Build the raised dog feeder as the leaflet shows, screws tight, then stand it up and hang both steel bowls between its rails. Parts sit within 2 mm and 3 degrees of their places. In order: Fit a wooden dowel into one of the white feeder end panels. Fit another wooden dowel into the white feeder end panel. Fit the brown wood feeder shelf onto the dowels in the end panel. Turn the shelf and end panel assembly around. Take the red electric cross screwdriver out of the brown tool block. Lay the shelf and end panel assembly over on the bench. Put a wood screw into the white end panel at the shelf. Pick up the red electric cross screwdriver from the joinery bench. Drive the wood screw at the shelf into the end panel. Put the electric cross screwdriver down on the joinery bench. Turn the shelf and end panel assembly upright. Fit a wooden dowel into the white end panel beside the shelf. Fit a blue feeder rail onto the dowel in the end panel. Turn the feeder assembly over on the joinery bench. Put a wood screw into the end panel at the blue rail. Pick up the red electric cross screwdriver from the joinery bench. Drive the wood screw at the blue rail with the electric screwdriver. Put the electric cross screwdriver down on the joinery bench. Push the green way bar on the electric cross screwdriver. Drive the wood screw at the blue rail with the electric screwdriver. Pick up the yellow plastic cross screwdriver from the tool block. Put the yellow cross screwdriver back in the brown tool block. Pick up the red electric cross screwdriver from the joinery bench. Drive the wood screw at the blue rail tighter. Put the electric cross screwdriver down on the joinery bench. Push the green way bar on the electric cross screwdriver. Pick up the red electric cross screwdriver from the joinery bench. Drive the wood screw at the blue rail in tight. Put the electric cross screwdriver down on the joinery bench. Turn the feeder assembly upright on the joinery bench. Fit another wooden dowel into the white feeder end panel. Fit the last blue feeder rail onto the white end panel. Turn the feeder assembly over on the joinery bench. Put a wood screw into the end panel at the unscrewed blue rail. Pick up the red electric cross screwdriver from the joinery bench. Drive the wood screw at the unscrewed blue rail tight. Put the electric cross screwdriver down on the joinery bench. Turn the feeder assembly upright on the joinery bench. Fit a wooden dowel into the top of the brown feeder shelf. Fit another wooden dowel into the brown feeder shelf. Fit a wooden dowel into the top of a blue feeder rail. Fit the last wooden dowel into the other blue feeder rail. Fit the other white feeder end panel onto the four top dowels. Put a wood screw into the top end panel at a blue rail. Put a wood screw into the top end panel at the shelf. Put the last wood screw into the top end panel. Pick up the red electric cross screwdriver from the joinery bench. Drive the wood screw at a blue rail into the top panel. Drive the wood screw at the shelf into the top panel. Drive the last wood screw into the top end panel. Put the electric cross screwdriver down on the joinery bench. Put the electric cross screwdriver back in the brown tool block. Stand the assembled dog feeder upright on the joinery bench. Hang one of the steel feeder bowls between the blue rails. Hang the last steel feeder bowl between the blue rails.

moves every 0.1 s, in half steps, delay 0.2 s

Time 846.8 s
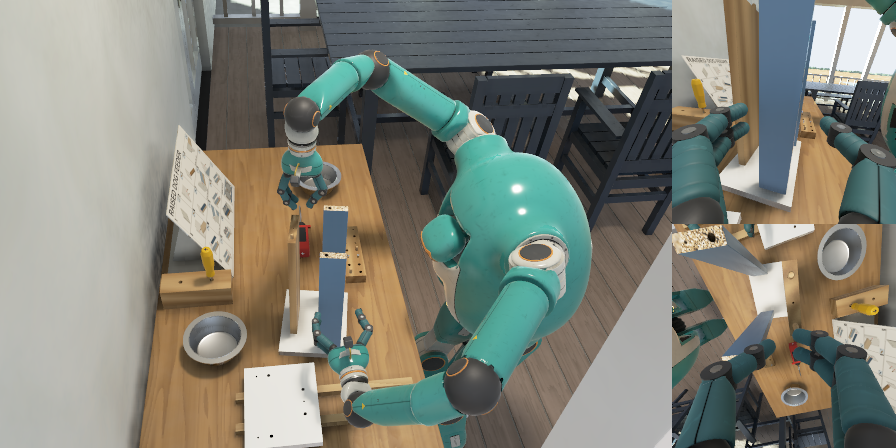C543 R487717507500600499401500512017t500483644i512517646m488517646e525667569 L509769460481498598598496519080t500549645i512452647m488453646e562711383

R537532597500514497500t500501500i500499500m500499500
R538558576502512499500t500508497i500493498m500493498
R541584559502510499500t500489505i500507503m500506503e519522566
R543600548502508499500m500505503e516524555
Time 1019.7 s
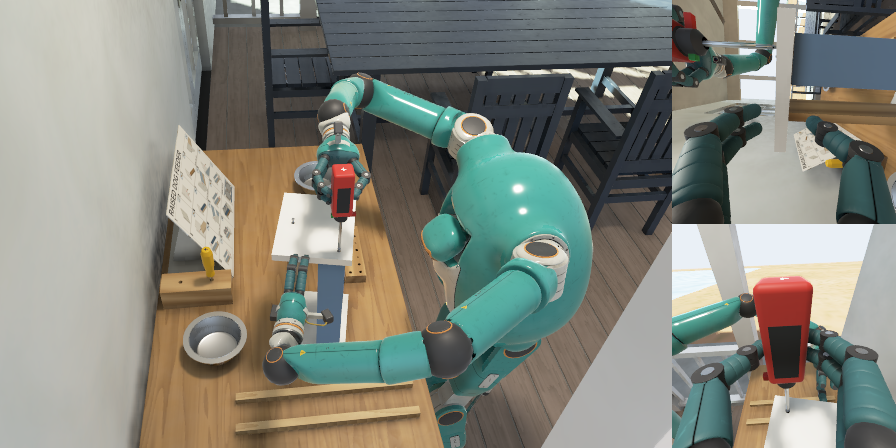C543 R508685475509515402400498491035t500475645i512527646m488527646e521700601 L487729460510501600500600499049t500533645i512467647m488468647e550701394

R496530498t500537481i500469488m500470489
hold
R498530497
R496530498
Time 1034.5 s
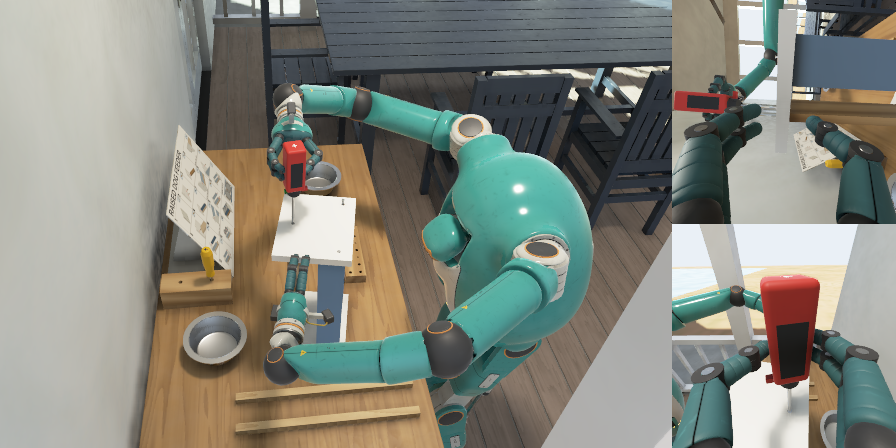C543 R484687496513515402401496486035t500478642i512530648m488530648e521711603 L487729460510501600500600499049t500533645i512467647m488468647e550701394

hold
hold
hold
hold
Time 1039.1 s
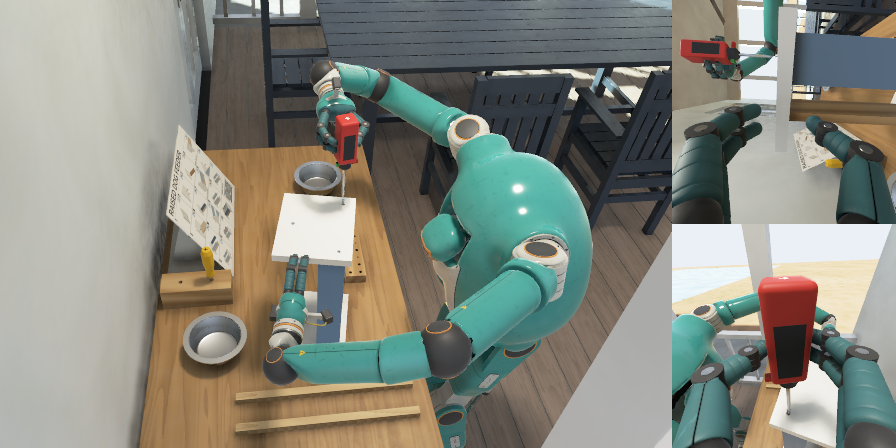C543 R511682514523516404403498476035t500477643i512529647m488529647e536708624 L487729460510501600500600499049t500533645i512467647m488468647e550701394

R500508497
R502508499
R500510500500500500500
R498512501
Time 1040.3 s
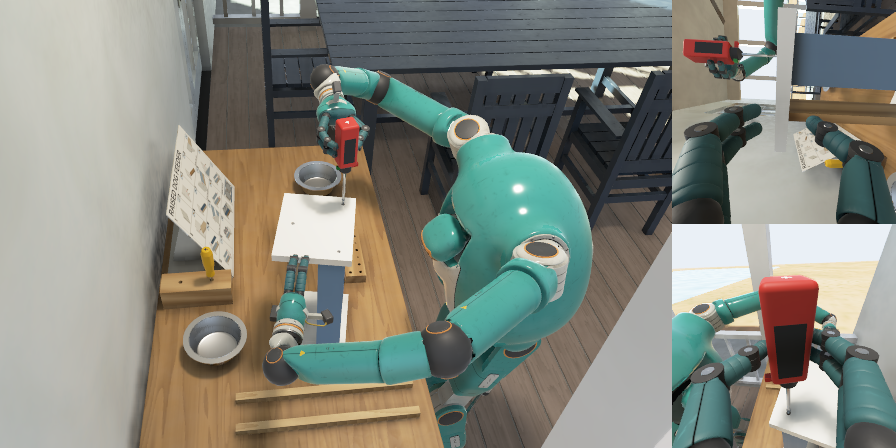C543 R511684514523516404403498476035t500477643i512529647m488529647e536710624 L487729460510501600500600499049t500533645i512467647m488468647e550701394

R500522500
R498524501
R497524500t500534483i500466487m500467487
R496524498
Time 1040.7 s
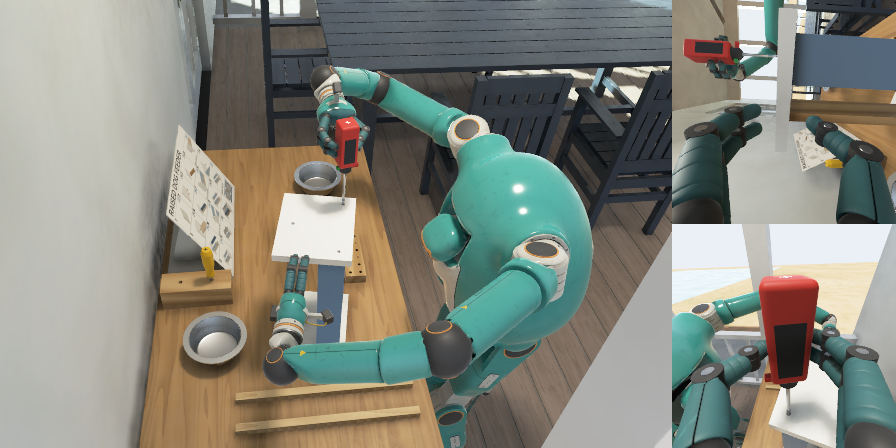C543 R511684514523515404403498476035t500477643i512529647m488529647e536711624 L487729460510501600500600499049t500533645i512467647m488468647e550701394

hold
hold
R497524500
hold
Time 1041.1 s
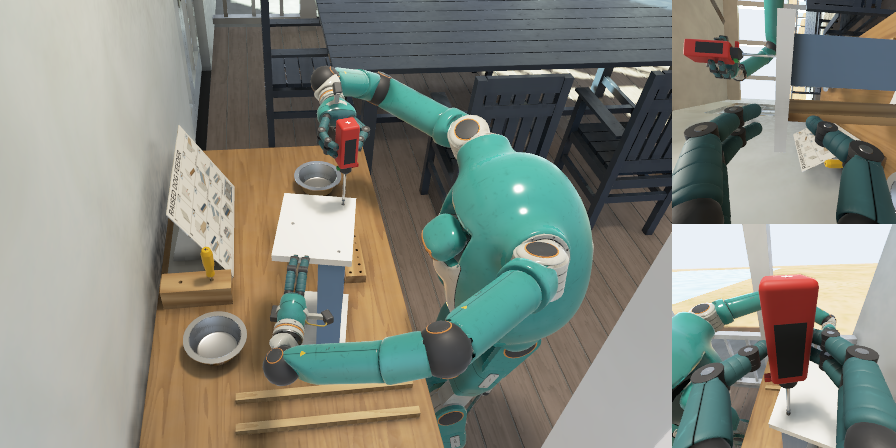C543 R511684514523514404403497476035t500477643i512529647m488529647e536711624 L487729460510501600500600499049t500533645i512467647m488468647e550701394

hold
R498524497
hold
hold
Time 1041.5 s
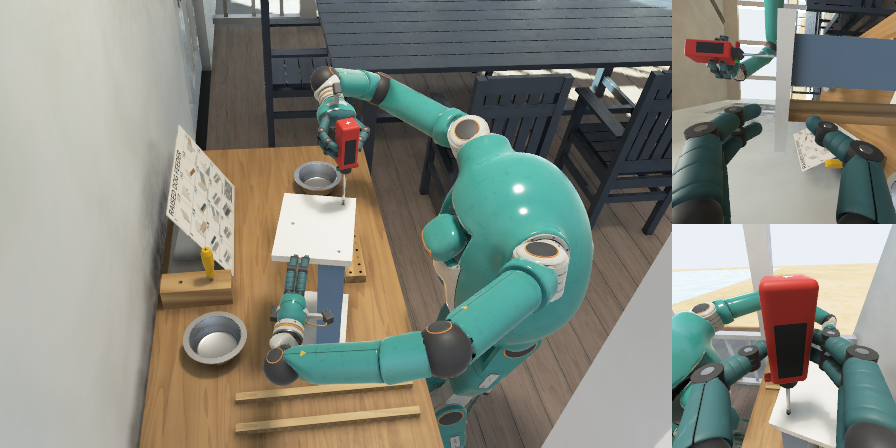C543 R511685514523515404403498476035t500477643i512529647m488529647e536711624 L487729460510501600500600499049t500533645i512467647m488468647e550701394

hold
R497522500
R497522500
R497522500
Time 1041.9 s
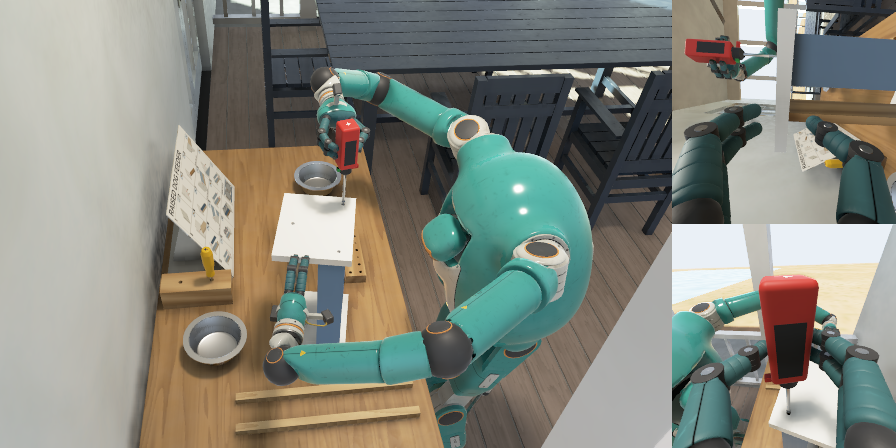C543 R511685514523515404403498476035t500477643i512529647m488529647e536711624 L487729460510501600500600499049t500533645i512467647m488468647e550701394

R496522498
R496522498
hold
R497514500
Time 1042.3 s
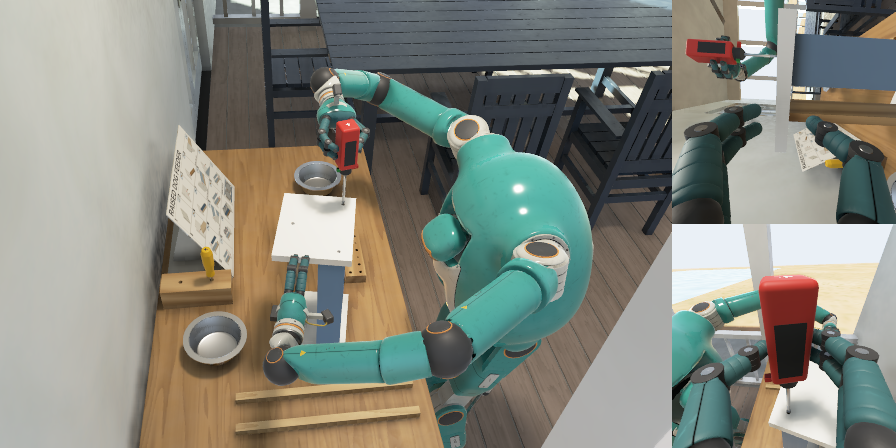C543 R511685514523515404403497476035t500477643i512529647m488529647e536712624 L487729460510501600500600499049t500533645i512467647m488468647e550701394

R497508500
hold
hold
hold
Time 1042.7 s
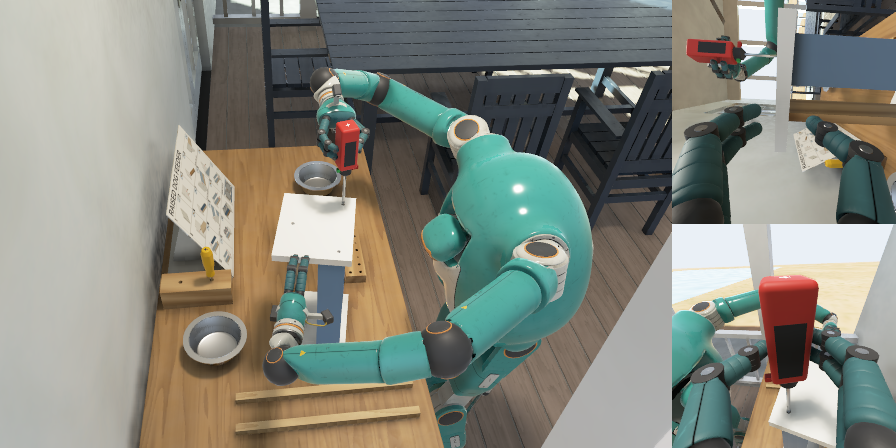C543 R511686514524515404403498476035t500477643i512529647m488529647e536711624 L487729460510501600500600499049t500533645i512467647m488468647e550701394

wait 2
R497510500
R497516500
R497522500
R497526500
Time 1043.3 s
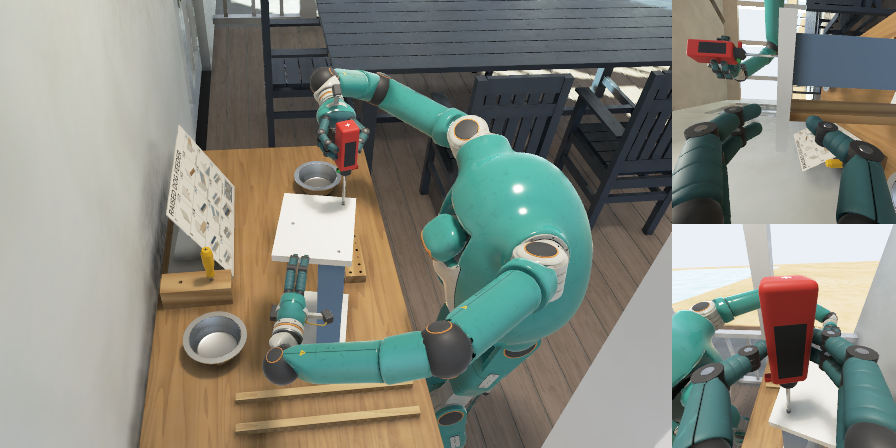C543 R511686514523516404403498476035t500477643i512529647m488529647e536711624 L487729460510501600500600499049t500533645i512467647m488468647e550701394

R496528498
R496530498
hold
R496530498
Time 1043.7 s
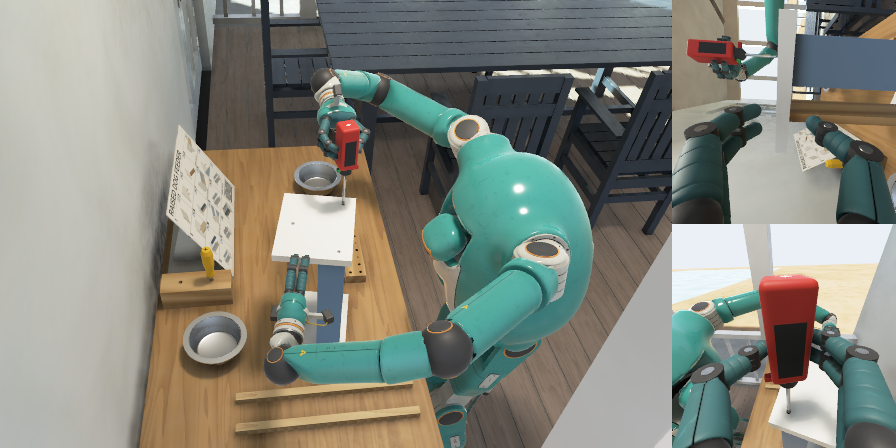C543 R511686514523514404403497476035t500477643i512529647m488529647e536712624 L487729460510501600500600499049t500533645i512467647m488468647e550701394

R496530498
R496530498
hold
R496530498
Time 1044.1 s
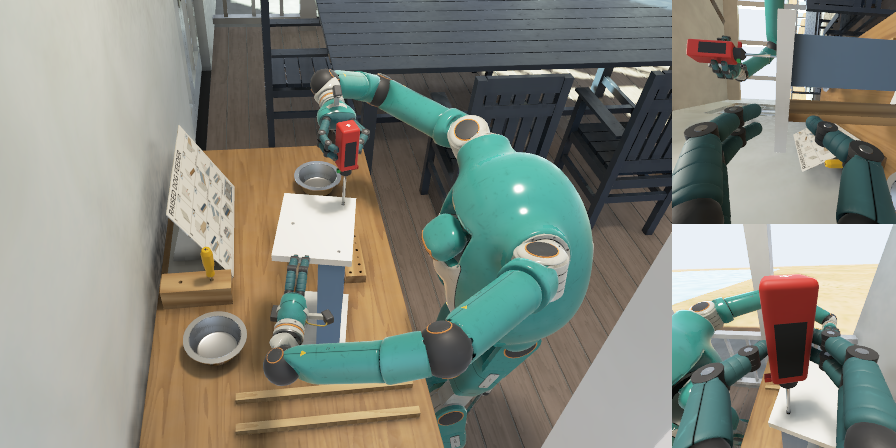C543 R511686514523514404403497476035t500477643i512529647m488529647e536712624 L487729460510501600500600499049t500533645i512467647m488468647e550701394

R496530498
R496530498
R496530498
R497530500
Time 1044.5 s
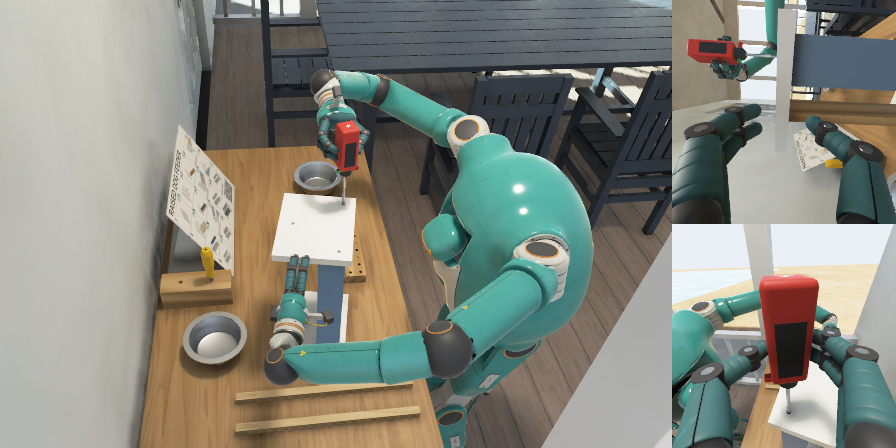C543 R511686514523514404403497476035t500477643i512529647m488529647e536713624 L487729460510501600500600499049t500533645i512467647m488468647e550701394

R497530500
R496530498
R496530498
R496530498
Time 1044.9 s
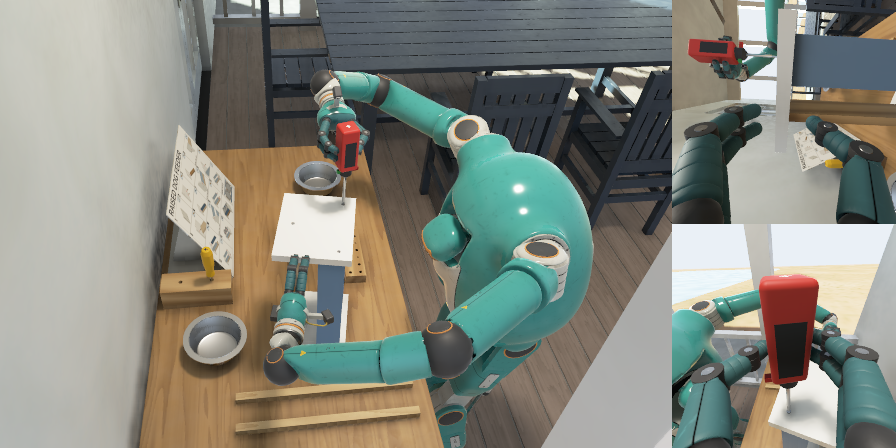C543 R511687514524514404403497476035t500477643i512529647m488529647e536713624 L487729460510501600500600499049t500533645i512467647m488468647e550701394

R496530498
R496532498
hold
hold
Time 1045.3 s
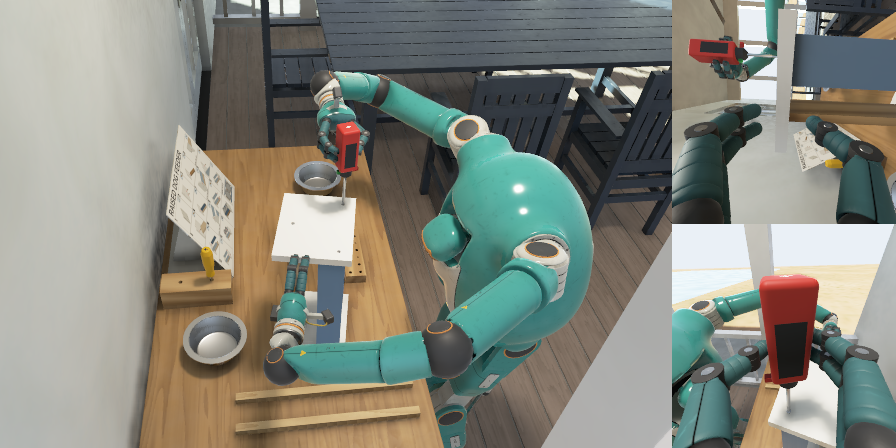C543 R511687514524514404403497476035t500477643i512529647m488529647e536713624 L487729460510501600500600499049t500533645i512467647m488468647e550701394

hold
R494532499
hold
hold
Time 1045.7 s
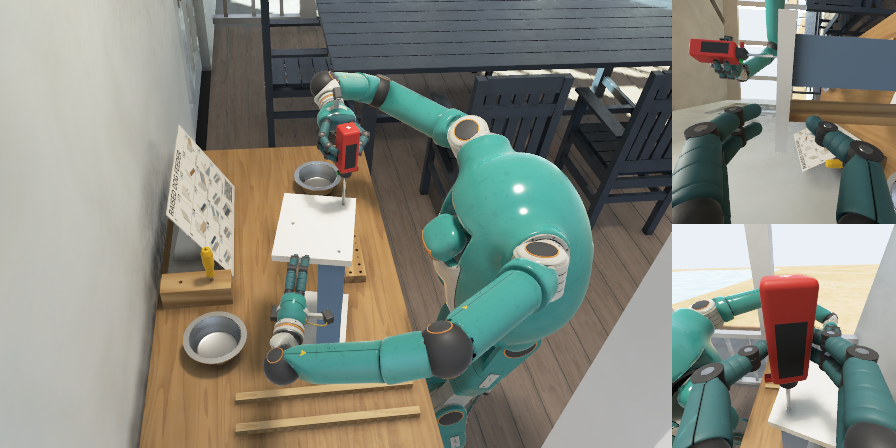C543 R511687514524514404403497476035t500477643i512529647m488529647e536713624 L487729460510501600500600499049t500533645i512467647m488468647e550701394

hold
R494532499
hold
hold
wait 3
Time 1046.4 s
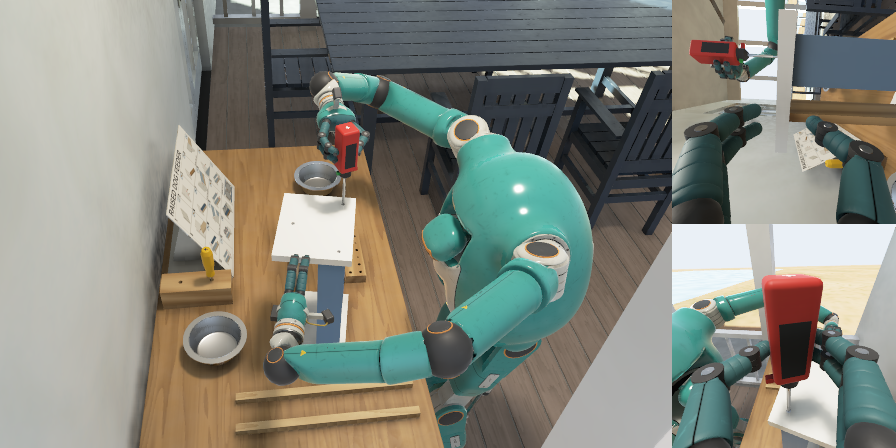C543 R511688514525514404403497475035t500479642i512531648m488531648e536714624 L487729460510501600500600499049t500533645i512467647m488468647e550701394

hold
hold
hold
hold
hold
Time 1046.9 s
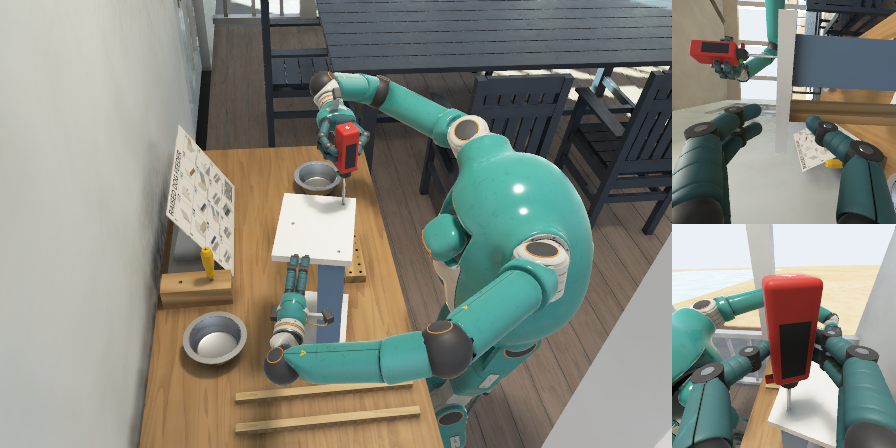C543 R511688514525514404403497475035t500479642i512531648m488531648e536714624 L487729460510501600500600499049t500533645i512467647m488468647e550701394

hold
hold
hold
hold
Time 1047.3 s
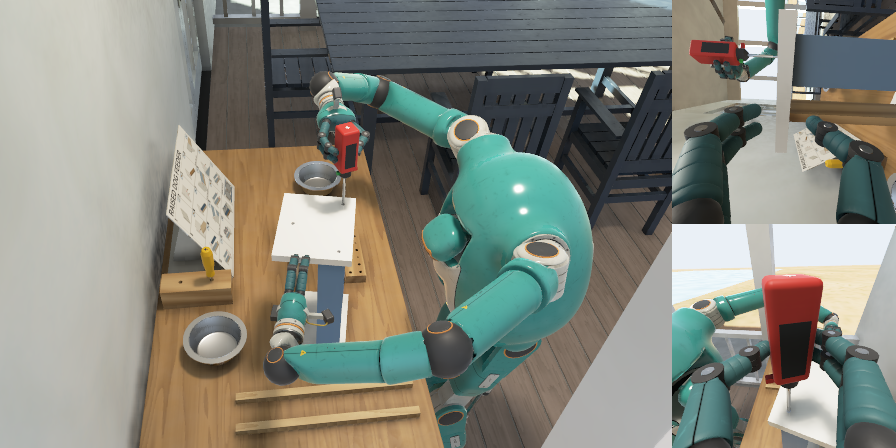C543 R511688514524514404403497475035t500479642i512531648m488531648e536714624 L487729460510501600500600499049t500533645i512467647m488468647e550701394

hold
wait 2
R496526498
R496518498
R494502499
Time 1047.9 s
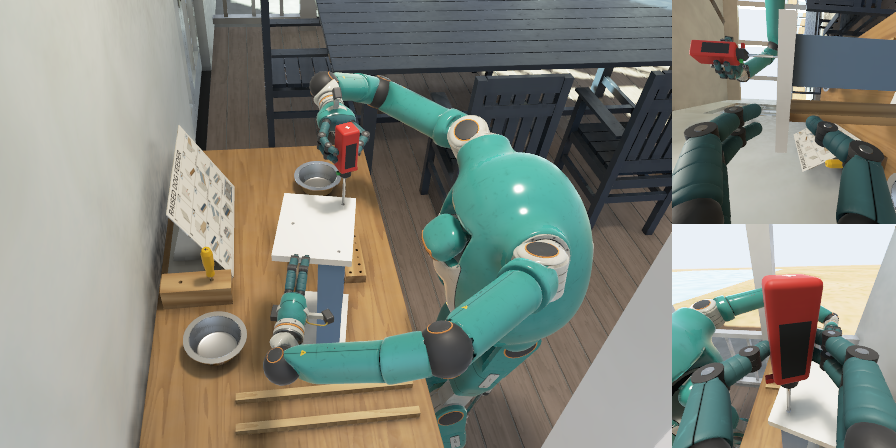C543 R511688514525514404403497475035t500479642i512531648m488531648e536714624 L487729460510501600500600499049t500533645i512467647m488468647e550701394

R494484499e501478502
R497466500e500472500
R500456500e499472496
R500468500
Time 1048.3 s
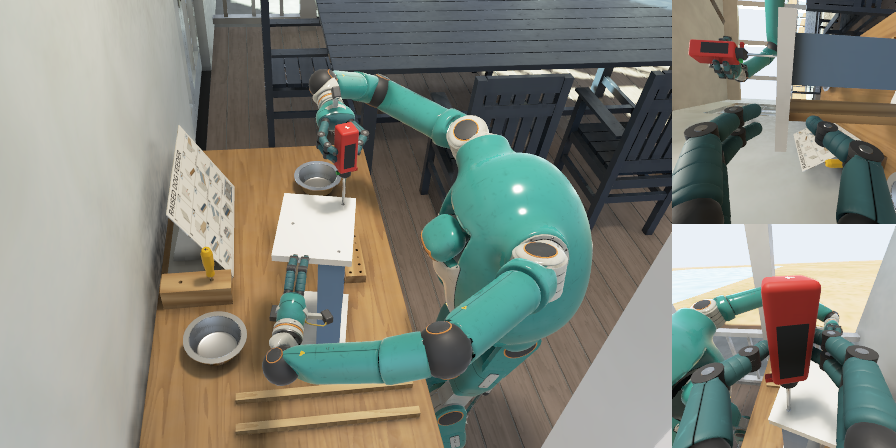C543 R511685514524516404403498475035t500478643i512530647m488530647e535710624 L487729460510501600500600499049t500533645i512467647m488468647e550701393

R497482500
hold
R497500500
hold
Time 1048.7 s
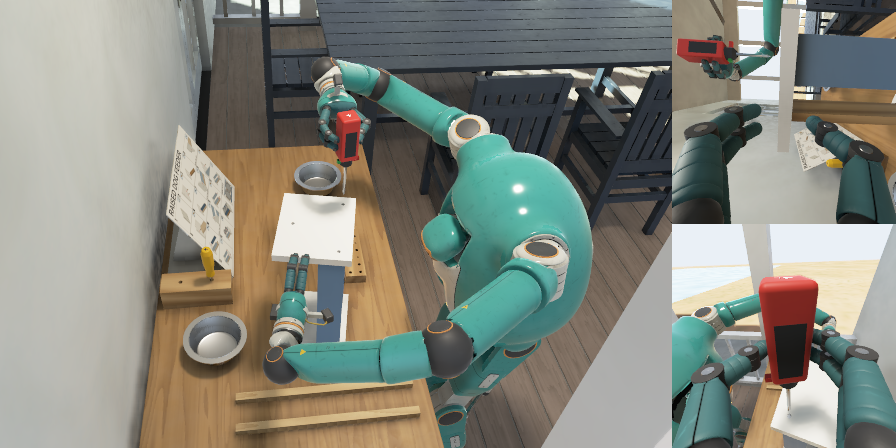C543 R511679514523516404403498476035t500477643i512529647m488529647e535707623 L487728460510501600500600499049t500533645i512467647m488468647e550701394

Rt500535482i500467487m500468488
hold
hold
hold
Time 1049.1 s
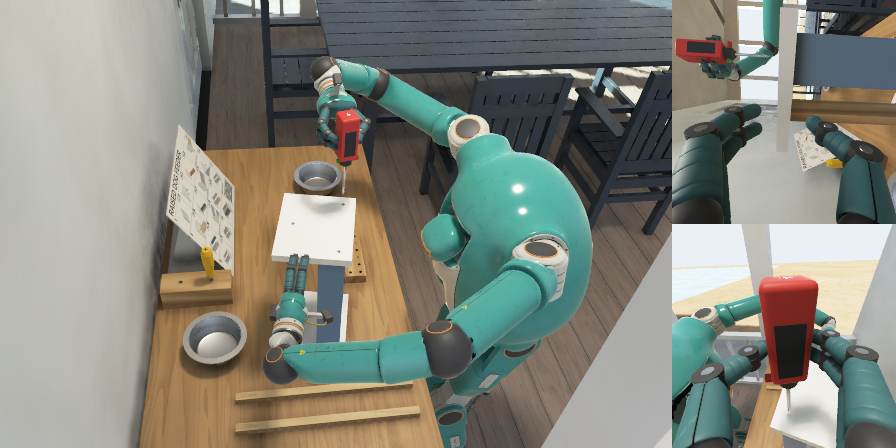C543 R511679514523516404403498476035t500477643i512529647m488530647e535707623 L487728460510501600500600499049t500533645i512467647m488468647e550701394

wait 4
R497502500
hold
hold
hold
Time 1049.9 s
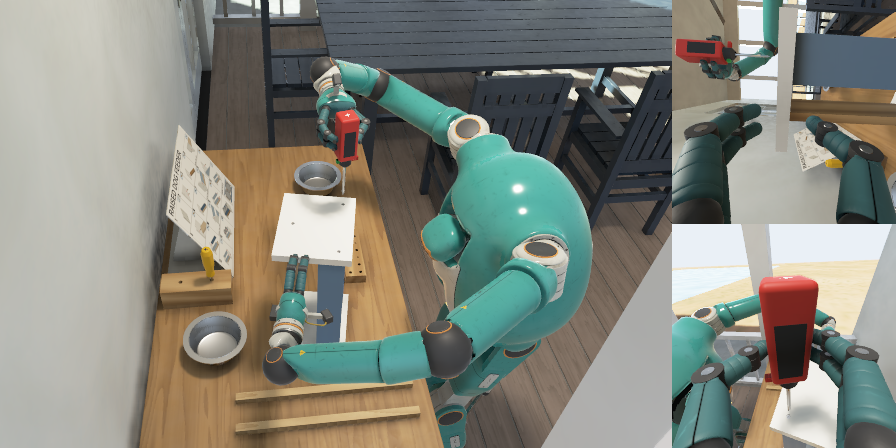C543 R511679514523516404403498476035t500477643i512529647m488530647e535707623 L487729460510501600500600499049t500533645i512467647m488468647e550701394

R499502486500502500500
R499502468500504500500
R499500444500506500500
R496500424500508500500
R495502409500510500500e467478455
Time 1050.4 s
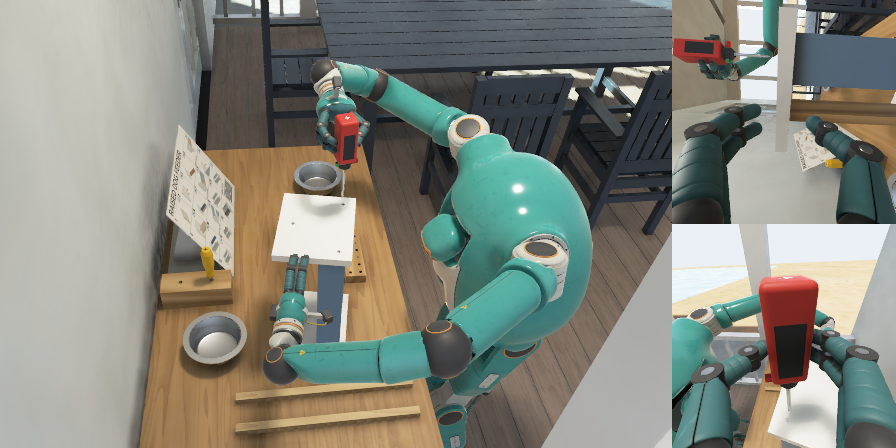C543 R510680511522516404403498478035t500477643i512529647m488530647e534707621 L487729460510501600500600499049t500533645i512467647m488468647e550701394

R496502404500512500500e466470450
R496502404498512501500e468466446
R496504406498510501500t500535481i500467488e471466444
R497504425500508500500
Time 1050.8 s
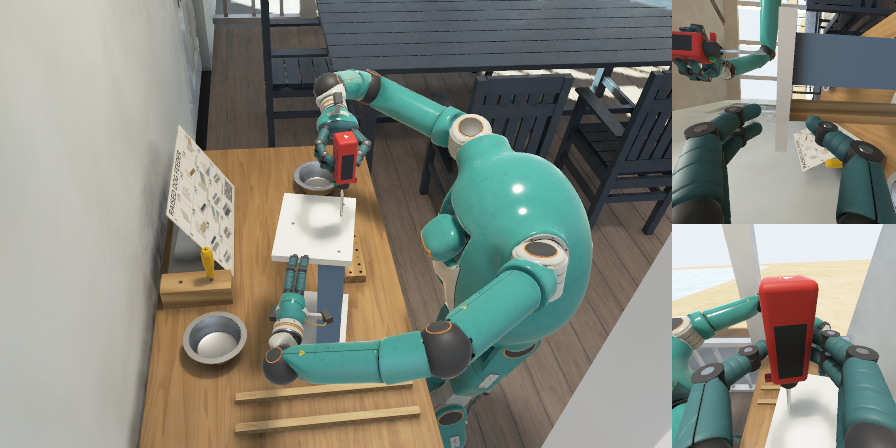C543 R510680492515516403401498484035t500477643i512529647m488530647e527703612 L487729460510501600500600499049t500533645i512467647m488468647e550701394

R498508447500508500500
R497510472
R498504491
R497502500
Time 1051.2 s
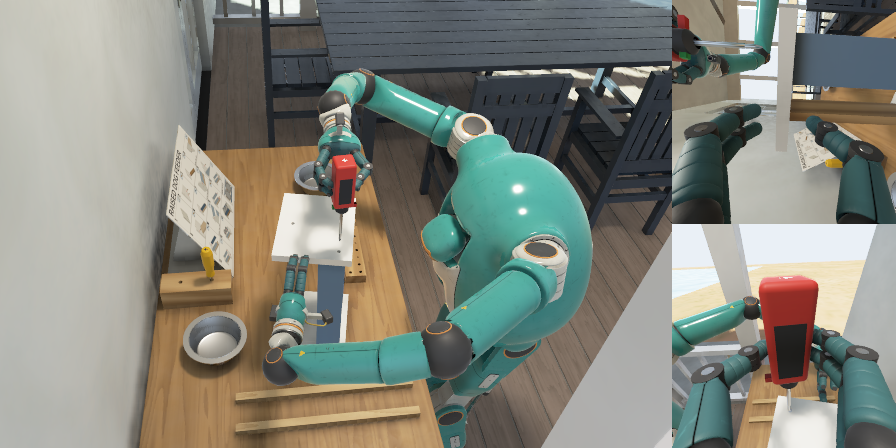C543 R509681475509516402400498490035t500477643i512529647m488530647e522697601 L487729459510501600500600499049t500533645i512467647m488468647e550701394

hold
hold
hold
hold
hold
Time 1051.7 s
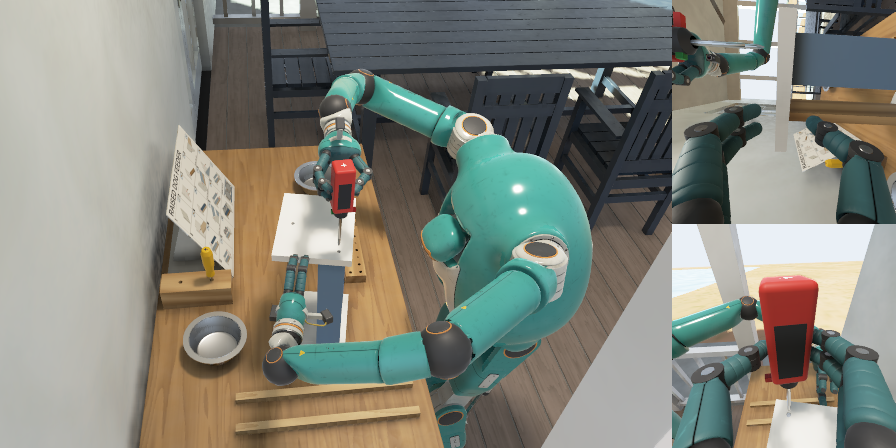C543 R509682474508516402400498491035t500477643i512529647m488530647e521697601 L487729460510501600500600499049t500533645i512467647m488468647e550701394

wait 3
R501498502
Rt500536480i500468488m500468489
hold
hold
R500500500
R501504502499500498500
R504508505
R504510505
R502508503
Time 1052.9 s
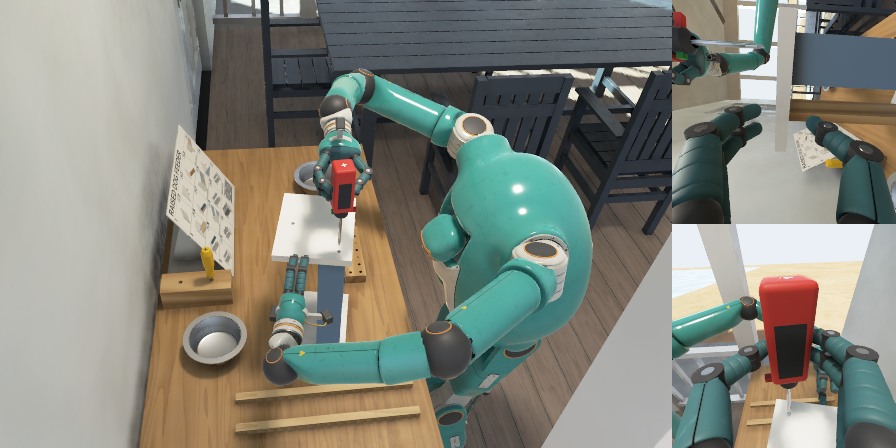C543 R509682474509516402400498491035t500477643i512529647m488530647e522697601 L487729460510501600500600499049t500533645i512467647m488468647e550701394

R501508502
R502506499499500498500
R500506497
R500508497
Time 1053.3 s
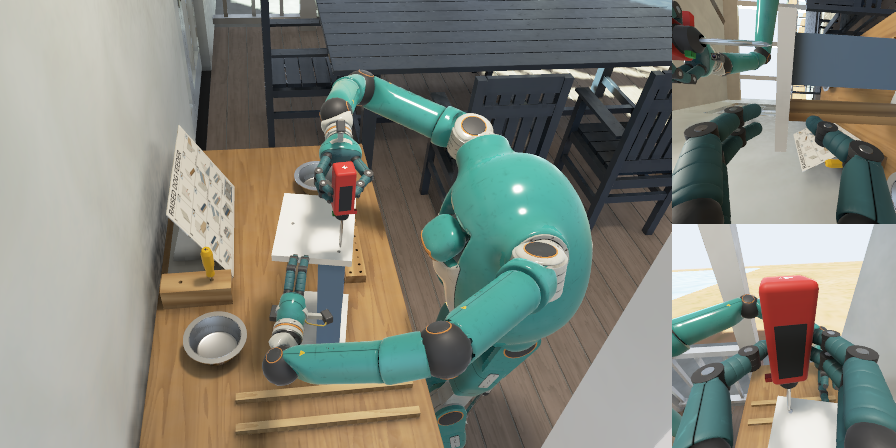C543 R509684475509515402400499491035t500477643i512529647m488530647e522698602 L487729460510501600500600499049t500533645i512467647m488468647e550701394

R500508497
R500508500
R501508502
R501506502
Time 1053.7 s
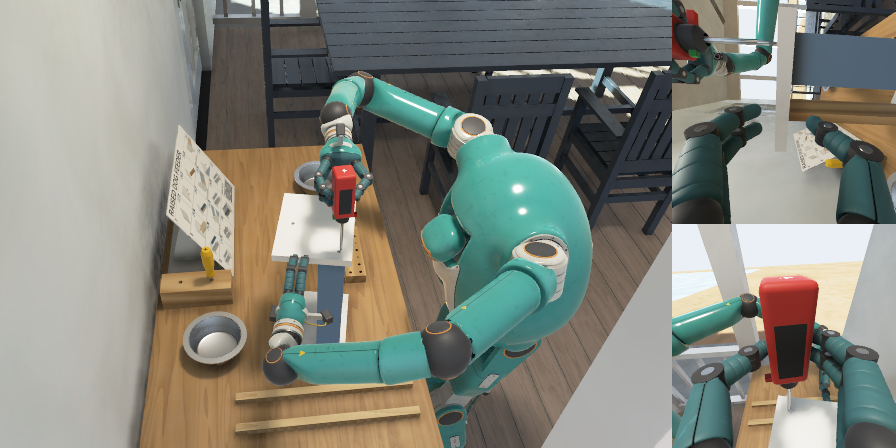C543 R509686474509515401400500491035t500477643i512529647m488530647e521700602 L487729460510501600500600499049t500533645i512467647m488468647e550701394

R500508500
hold
hold
hold
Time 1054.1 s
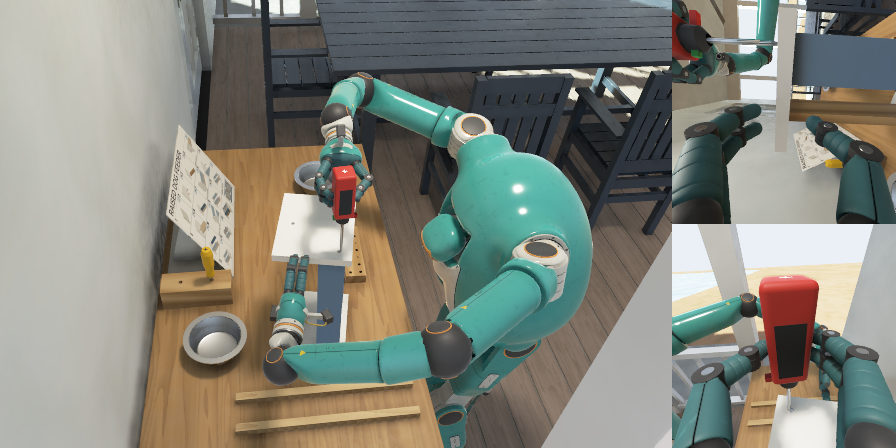C543 R510687475508514401400499491035t500478643i512529647m488530647e522700602 L487729460510501600500600499049t500533645i512467647m488468647e550701394

hold
hold
Rt500536479i500468489
hold
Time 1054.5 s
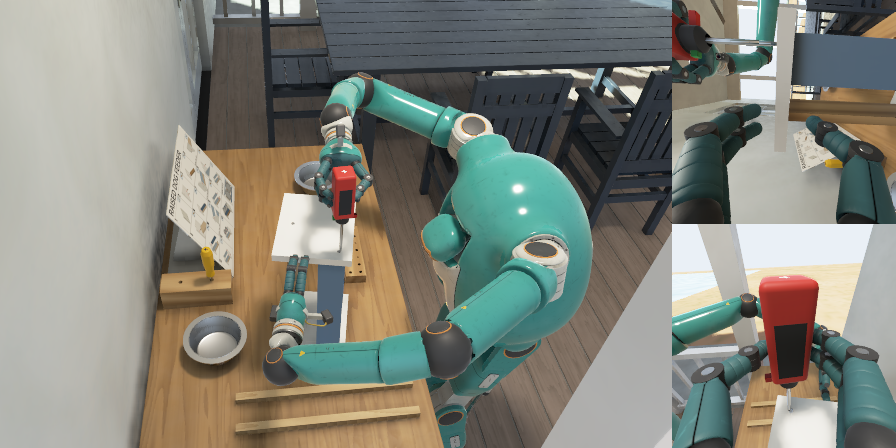C543 R509687475508514401400499491035t500478643i512529647m488530647e522700602 L487729460510501600500600499049t500533645i512467647m488468647e550701394

hold
hold
hold
hold
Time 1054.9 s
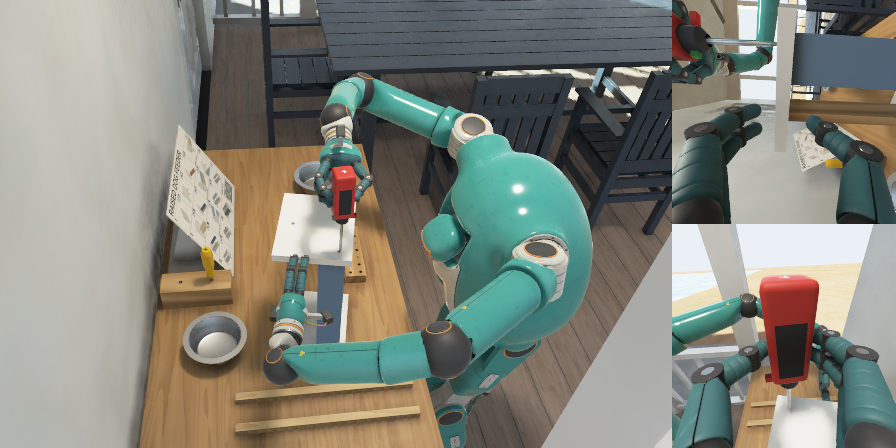C543 R509687475508514401400499491035t500478643i512530647m488530647e521700602 L487729460510501600500600499049t500533645i512467647m488468647e550701394

hold
hold
hold
hold
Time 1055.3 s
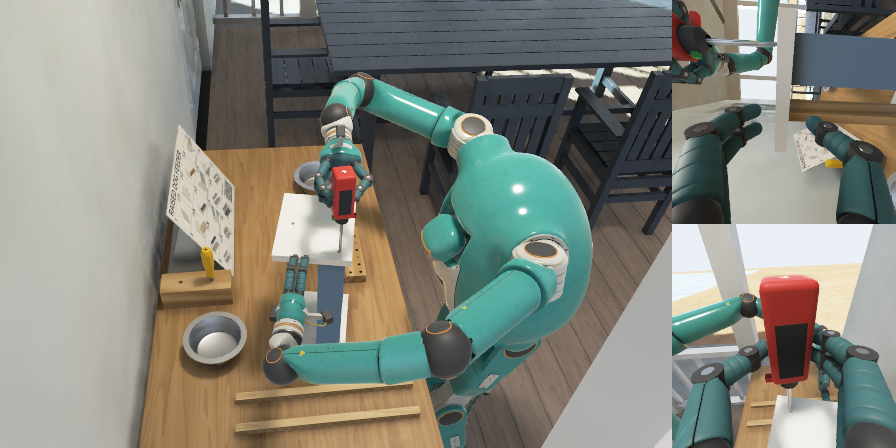C543 R509687475508514401400499491035t500478643i512530647m488530647e522700602 L487729460510501600500600499049t500533645i512467647m488468647e550701394

hold
hold
hold
hold
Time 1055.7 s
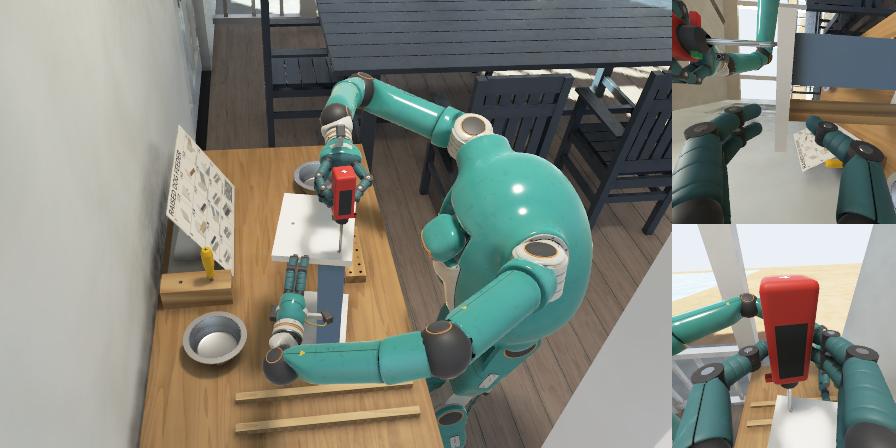C543 R509687475508514401400499491035t500478643i512530647m488530647e522700602 L487729460510501600500600499049t500533645i512467647m488468647e550701394

hold
hold
hold
hold
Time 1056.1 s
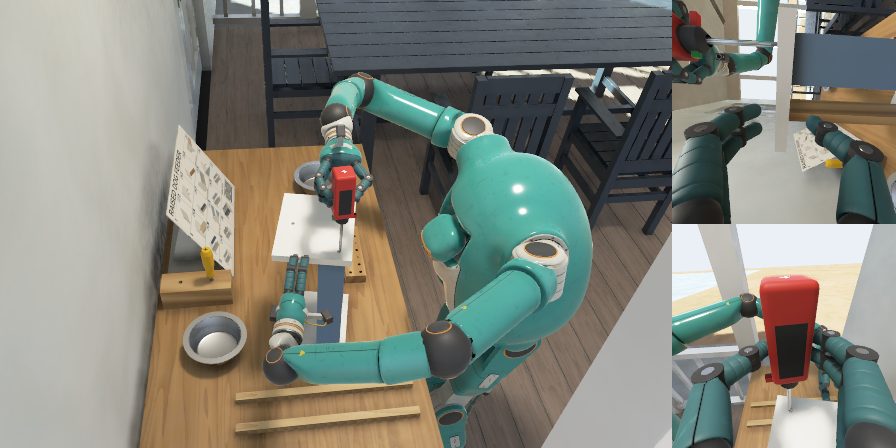C543 R509687475508514401400499491035t500478643i512530647m488530647e522700602 L487729460510501600500600499049t500533645i512467647m488468647e550701394

hold
hold
hold
hold
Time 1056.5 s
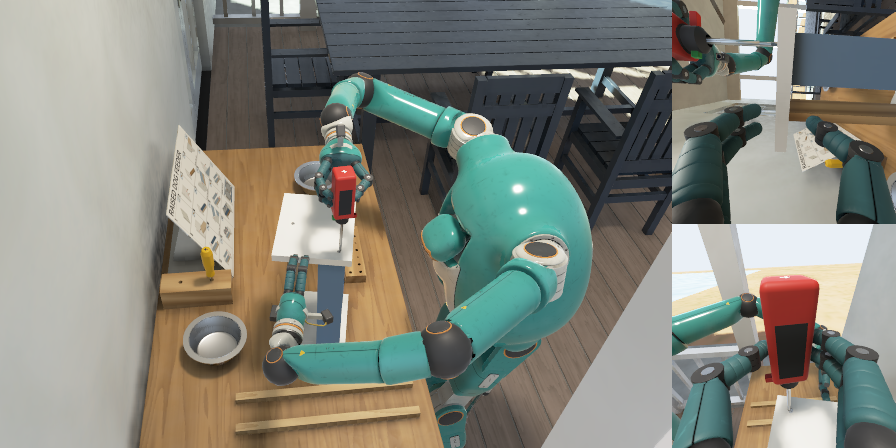C543 R509687475508514401400499491035t500478643i512530647m488530647e522700602 L487729460510501600500600499049t500533645i512467647m488468647e550701394

hold
hold
hold
hold
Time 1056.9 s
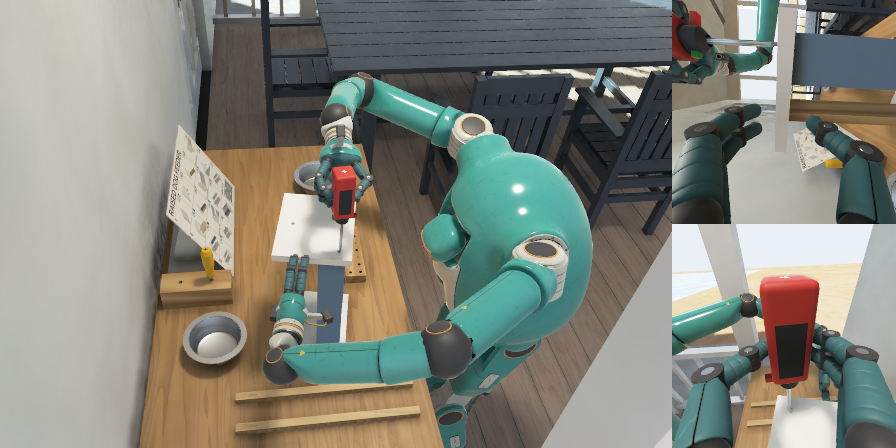C543 R509687475508514401400499491035t500478643i512530647m488530647e522700602 L487729460510501600500600499049t500533645i512467647m488468647e550701394

hold
hold
hold
hold
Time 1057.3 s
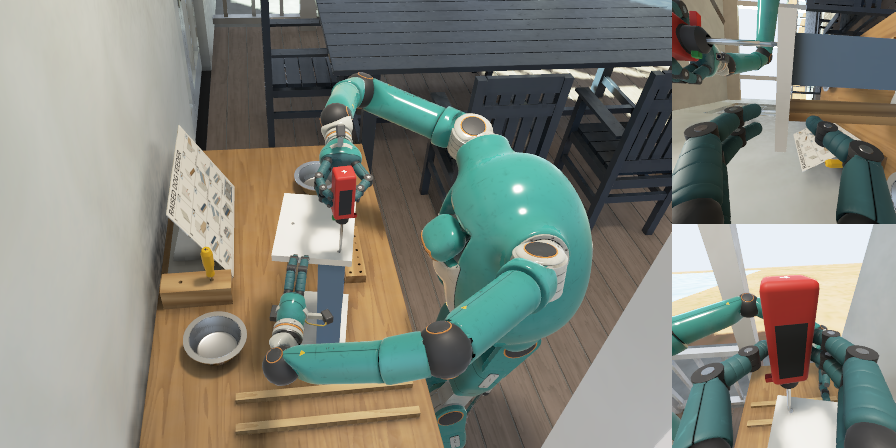C543 R509687475508514401400499491035t500478643i512530647m488530647e522700602 L487729460510501600500600499049t500533645i512467647m488468647e550701394

hold
hold
hold
Rt500536478m500468489
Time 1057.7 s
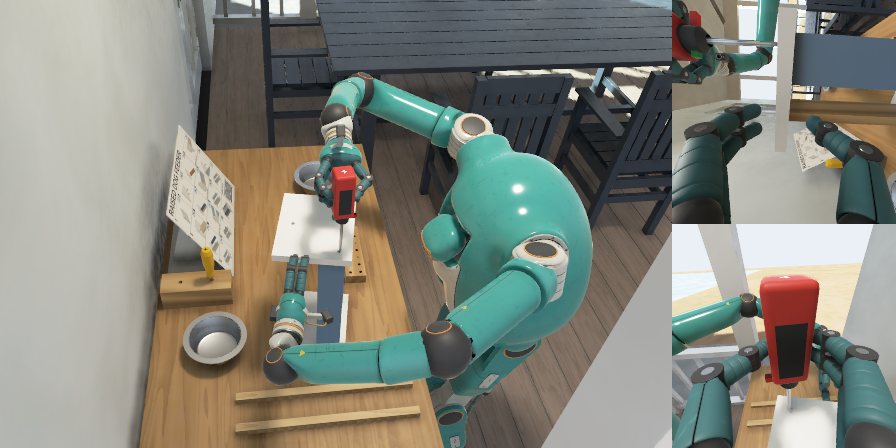C543 R509687475508514401400499491035t500478643i512530647m488530647e522700602 L487729460510501600500600499049t500533645i512467647m488468647e550701394

hold
hold
hold
hold
